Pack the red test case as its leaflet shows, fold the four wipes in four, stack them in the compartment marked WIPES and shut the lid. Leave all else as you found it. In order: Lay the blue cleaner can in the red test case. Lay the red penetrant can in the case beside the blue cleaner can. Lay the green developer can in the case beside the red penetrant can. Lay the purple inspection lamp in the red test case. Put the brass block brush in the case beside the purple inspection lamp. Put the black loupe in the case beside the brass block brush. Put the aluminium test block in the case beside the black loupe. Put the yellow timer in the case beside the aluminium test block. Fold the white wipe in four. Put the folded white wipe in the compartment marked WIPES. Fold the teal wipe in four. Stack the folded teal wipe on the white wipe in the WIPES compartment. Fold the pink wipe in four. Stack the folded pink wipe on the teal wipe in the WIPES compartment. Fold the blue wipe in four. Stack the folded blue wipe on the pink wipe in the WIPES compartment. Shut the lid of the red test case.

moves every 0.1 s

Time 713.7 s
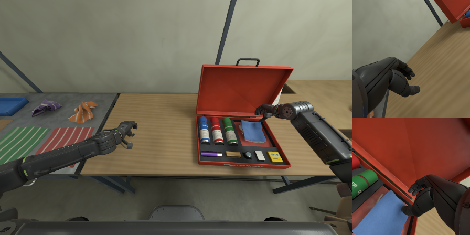C549 R614623358501600509505491599036t513515605i518564606m504564605r490564602l477566592e618585256 L443632340506594533483534407025t513479605i517442605m504442605r490442602l477440592e378578258 E500549

R483468484504500500500e513481484
R483467483504500500500
R483469483504500500500
R484471485504500500500
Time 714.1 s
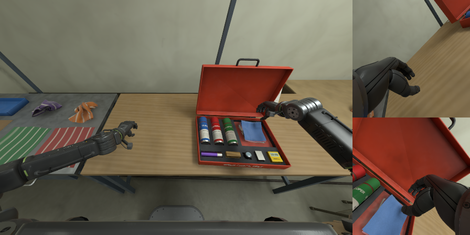C549 R609612352501599515506485599036t513515605i518564606m504564605r490564602l477566592e622578250 L443632340506594533483534407025t513479605i517442605m504442605r490442602l477440592e378578258 E500549

R487476487503499500500
R489481490503499500500
R493488493
hold
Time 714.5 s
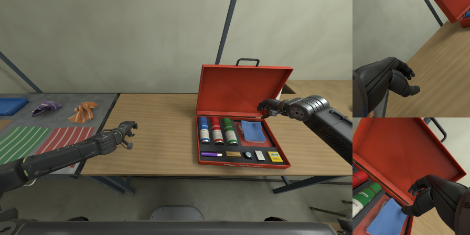C549 R605606350501598518505482598036t513515605i518564606m504564605r490564602l477566592e625574247 L443632340506594533483534407025t513479605i517442605m504442605r490442602l477440592e378578258 E500549

R499497498
hold
hold
B498504500
B492515500
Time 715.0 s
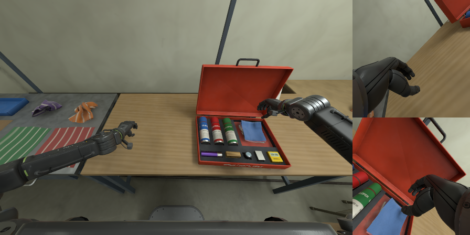C549 R605606349501598518505482598036t513515605i518564606m504564605r490564602l477566592e624573246 L442632340506594533483534407025t513479605i517442605m504442605r490442602l477440592e378578258 E500549

B485528500
B481534501
B482531501
B489519501
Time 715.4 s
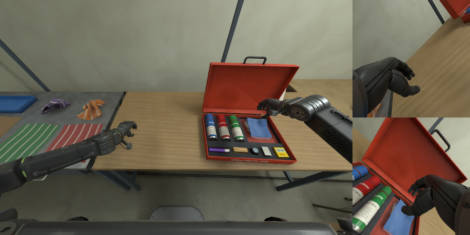C549 R605606349501598518505482598036t513515605i518564606m504564605r490564602l477566592e623573246 L442632339506594533483534408025t513479605i517442605m504442605r490442602l477440592e377578257 E500549

hold
hold
hold
hold
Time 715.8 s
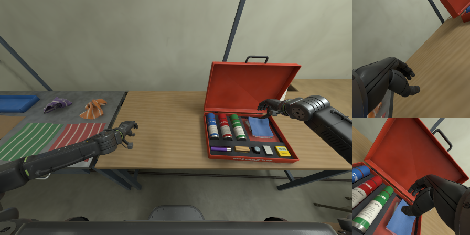C549 R605607349501598517505483598036t513515605i518564606m504564605r490564602l477566592e623573246 L442632340506594533483534407025t513479605i517442605m504442605r490442602l477440592e377578258 E500549

hold
hold
hold
hold
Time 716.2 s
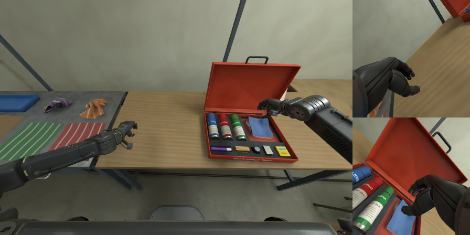C549 R605606350501598518505482598036t513515605i518564606m504564605r490564602l477566592e625573247 L443632340506594533483534408025t513479605i517442605m504442605r490442602l477440592e379578258 E500549

hold
hold
hold
hold
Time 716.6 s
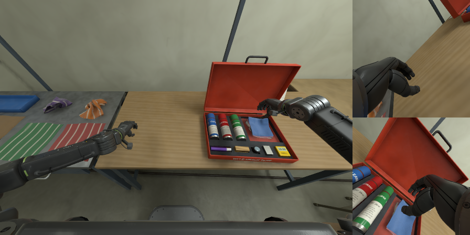C549 R605606349501598518505482598036t513515605i518564606m504564605r490564602l477566592e625573246 L443632340506594533483534407025t513479605i517442605m504442605r490442602l477440592e378578258 E500549

R499498499
R499493501502500500500
R499486504503500500500
R498476507506500500500
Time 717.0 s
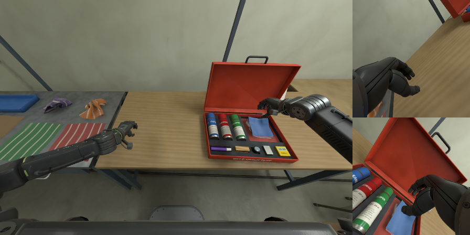C549 R605605350501598519505481598036t513515605i518564606m504564605r490564602l477566592e625573247 L443632340506594533483534407025t513479605i517442605m504442605r490442602l477440592e378578258 E500549

R497468510508500500500
R497462513509500499500
R497458515510500499500
R497457516510500499500
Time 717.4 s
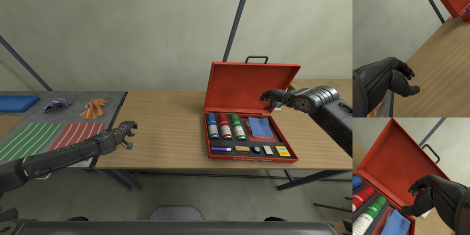C549 R604593355502596528505472596036t513515605i518564606m504564605r490564602l477566592e624573249 L443632340506594533483534407025t513479605i517442605m504442605r490442602l477440592e378578258 E500549

R496457516510501500500
R496458517510500500500
R495459518509500500500
R496461520507500499500
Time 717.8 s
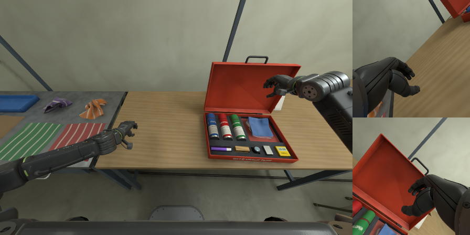C549 R603579361502593538505462592036t513515605i518564606m504564605r490564602l477566592e622575255 L443632340506594533483534407025t513479605i517442605m504442605r490442602l477440592e378578258 E500549

R496462522506500500500
R496464524504500500500
R495464525504500500500
R495465525
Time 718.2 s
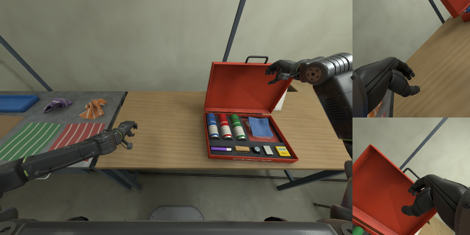C549 R602568369502591542505457590036t513515605i518564606m504564605r490564602l477566592e618575266 L443632340506594533483534407025t513479605i517442605m504442605r490442602l477440592e378578258 E500549

R495465525503500499500
R496467525503500499500
R496469525503500500500
R497474524503500500500
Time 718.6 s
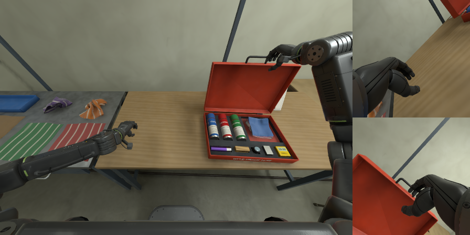C549 R601557378502589545505455589036t513515605i518564606m504564605r490564602l477566592e612571277 L443632340506594533483534407025t513479605i517442605m504442605r490442602l477440592e378578258 E500549

R497480524
R498487524
R498493524
R499498524
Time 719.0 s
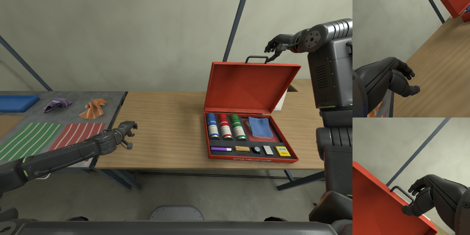C549 R600552386502589546504454589036t513515605i518564606m504564605r490564602l477566592e607568285 L443632340506594533483534407025t513479605i517442605m504442605r490442602l477440592e378578258 E500549

R499500524
R499502524
R500502524
R500502523
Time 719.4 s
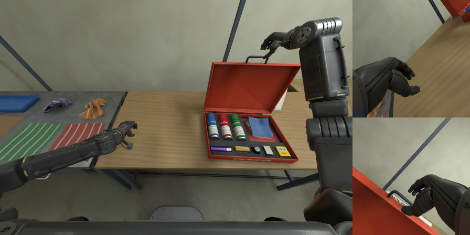C549 R600552394502589546504454589036t513515605i518564606m504564605r490564602l477566592e601565291 L443632340506594533483534407025t513479605i517442605m504442605r490442602l477440592e378578258 E500549

R500502521
R499501517
R499500512
R499500507
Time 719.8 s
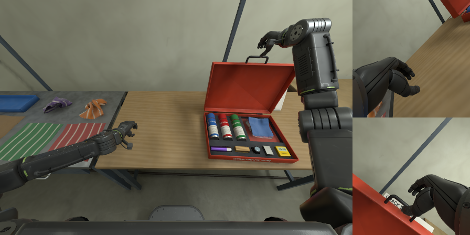C549 R600553401502589546504454589036t513515605i518564606m504564605r490564602l477566592e597562295 L443632339506594533483534407025t513479605i517442605m504442605r490442602l477440592e378578258 E500549

hold
hold
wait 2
R500502499t500506500i500494500m500495500r500495500l500494500
R500504501
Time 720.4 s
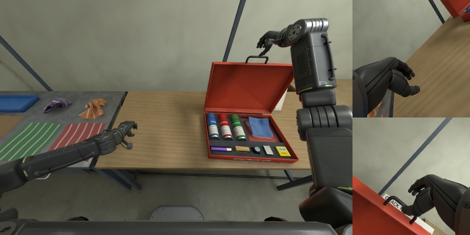C549 R600553402502588547504453588034t513516605i518562606m504563605r490563602l477564592e596562296 L443632339506594533483534407025t513479605i517442605m504442605r490442602l477440592e378578258 E500549

R501507502t500505500i500494500m500495500r500495500l500495500
R501509504i500498500m500499500r500497500
R501510504t500507499i500496499m500498500l500499500
R500510504t500501500i500499500m499500500
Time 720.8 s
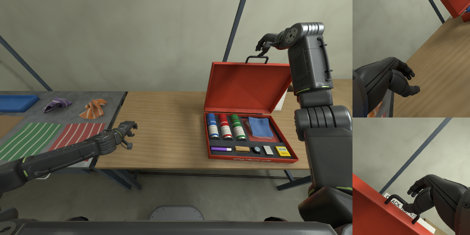C549 R600556404502589546504453588023t513522604i518556605m504559605r490558602l477559592e595562296 L443632340506594533483534407025t513479605i517442605m504442605r490442602l477440592e378578258 E500549

R500510504t500504499i500497500m500498500
R500510504t500498500i500501500
R500510504
R500510504
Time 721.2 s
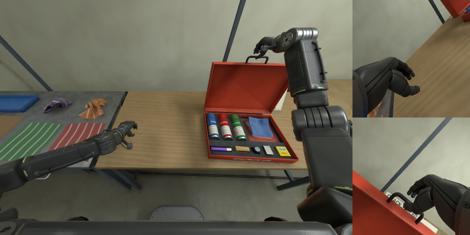C549 R600560405502589546504453588020t513523604i518556605m504557605r490557602l477559592e594563297 L443632339506594533483534407025t513479605i517442605m504442605r490442602l477440592e378578258 E500549

R500509504
R500508503
R500507502
R500506502
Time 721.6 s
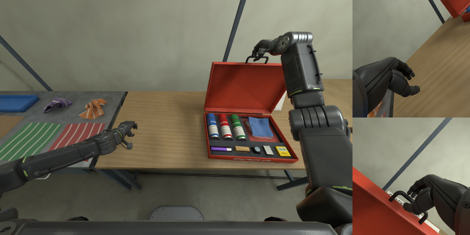C549 R600563407502589546504453588021t513522604i518556605m504557605r490557602l477559592e593564297 L443632339506594533483534407025t513479605i517442605m504442605r490442602l477440592e378578258 E500549

hold
hold
hold
Rt500502500i500498500m500498500r500497500l500497500
R500499498t500504500i500496500m500495500r500495500l500495500
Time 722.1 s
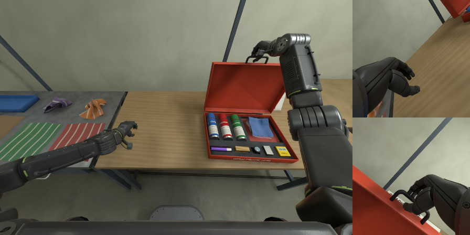C549 R600564408502588547504453588021t513522604i518556605m504557605r490557602l477559592e592564298 L443632339506594533483534407025t513479605i517442605m504442605r490442602l477440592e378578258 E500549

Ri500496500r500495500l500495500
Rt500503500i500496500m500495500r500495500l500495500
Rt500503500i500496500m500495500r500495500l500495500
Rt500503500i500496500m500495500r500495500l500495500
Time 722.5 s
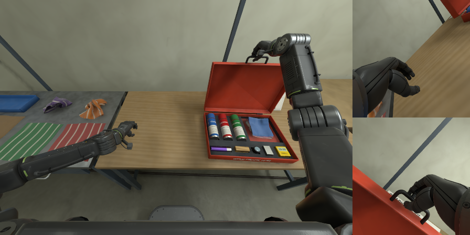C549 R600564408502588547504453588012t513526604i518551605m504551605r490551602l477553592e592564298 L443632339506594533483534407025t513479605i517442605m504442605r490442602l477440592e378578258 E500549

Rt500503500i500495500m500495500r500495500l500495500
Rt500503500i500495500m500495500r500495500l500495500
Rt500504500i500495500m500495500r500495500l500495500
Rt500504500i500495500r500498500l500499500
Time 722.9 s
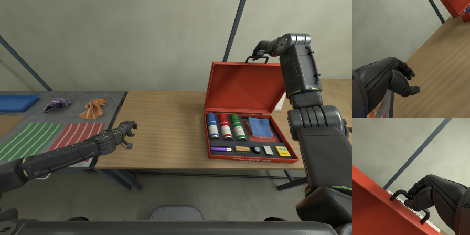C549 R600564408502588547504453588001t513531604i518545605m504544605r489545603l476546592e592564298 L443632339506594533483534407025t513479605i517442605m504442605r490442602l477440592e378578258 E500549

Rt500504500r500500499
Rt500503499i500498499r500498499l501498500
Rt501507497i499495497m500499499l501498500
Rt501510496i499493496m500498498
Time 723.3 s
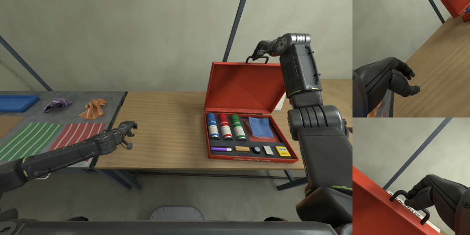C549 R600564408502588547504453588000t513531605i518544606m504542605r489544602l476546592e592564298 L443632339506594533483534407025t513479605i517442605m504442605r490442602l477440592e378578258 E500549

Ri499495497l500498499
hold
Ri500497499m500499500
hold
hold
R500498497
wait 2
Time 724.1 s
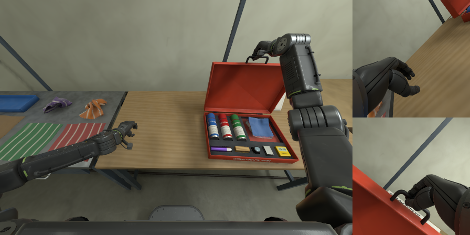C549 R600564407503589546504454588000t513532604i518543605m504541604r489543602l476546592e593564297 L443632339506594533483534407025t513479605i517442605m504442605r490442602l477440592e378578257 E500549

hold
R500497493501501500500
R500496487
R500495481502500500500
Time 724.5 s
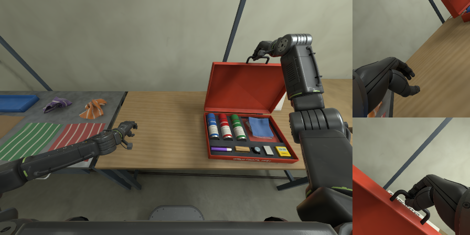C549 R600563405503588547504453588000t513532604i518543605m504541604r489543602l476546592e594565296 L443632339506594533483534407025t513479605i517442605m504442605r490442602l477440592e378578257 E500549

R499495477m500498499
R499495474502500500500
R499495472502500501500
R499496470502500501500l500498500
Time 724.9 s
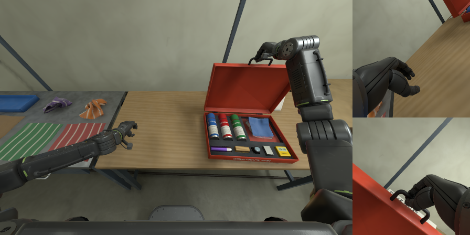C549 R600562398503587549504451587000t513532604i518542605m503540604r489543602l476545592e600570291 L443632339506594533483534407025t513479605i517442605m504442605r490442602l477440592e378578257 E500549

R499496468502500501500e522510476
R499497466502500500500e522510474
R499498465502500500500l499497499
R499499465502500500500t500509497
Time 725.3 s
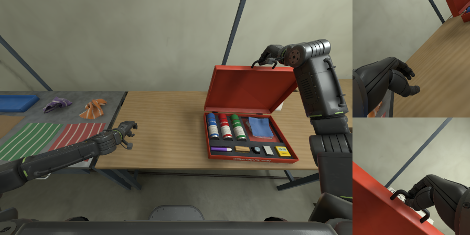C549 R599562388503586552504448586000t513532604i518542605m503540604r489543602l476545592e607574282 L443632339506594533483534407025t513479605i517442605m504442605r490442602l477440592e378578258 E500549

R499500466502500501500
R498501467502500501500r501498499
R499501468502500501500
R499502471r500499500l500498500
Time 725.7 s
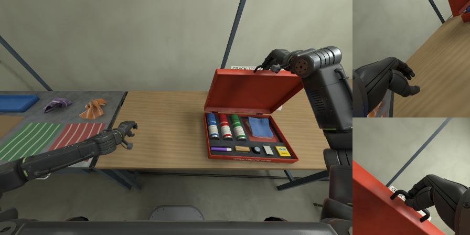C549 R599562378503584554504446584000t513532604i518542605m503540604r490542602l476544592e613577273 L443632340506594533483534407025t513479605i517442605m504442605r490442602l477440592e378578258 E500549

R499502473501500500500
R499502477501500500500i500498499
R500502480l500497499
R500500486501500501500r500498499
